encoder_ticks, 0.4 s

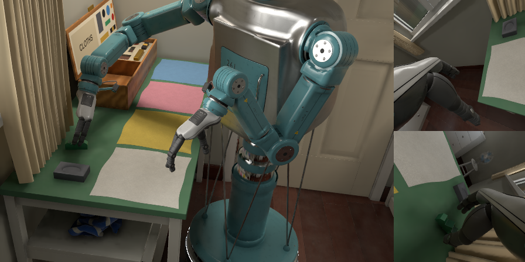R joints 48 58 -56 97 66 -41 -32, 543 -290 772, 27 -16 -95, 53 85 0, 67, tips 16 7 124, 21 89 126, 4 89 125. L joints 19 -8 -22 135 -18 -110 10, 431 116 879, 0 0 -100, -100 0 0, 96, tips 15 12 123, 21 -106 124, 4 -106 125. Torso joints 251. Base. Camera 1007 787 1493, -57 -64 -52, -77 63 7
2593,2706,1415,3156,2794,1586,1686,67,16,7,124,21,89,126,4,89,125,2266,1956,1798,3580,1843,797,2162,96,15,12,123,21,-106,124,4,-106,125,251,0,0,2048

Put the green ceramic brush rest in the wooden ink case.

2587,2694,1412,3132,2791,1599,1677,36,16,20,124,21,75,126,4,75,125,2266,1956,1798,3580,1843,797,2162,96,15,12,123,21,-106,124,4,-106,125,251,0,0,2048
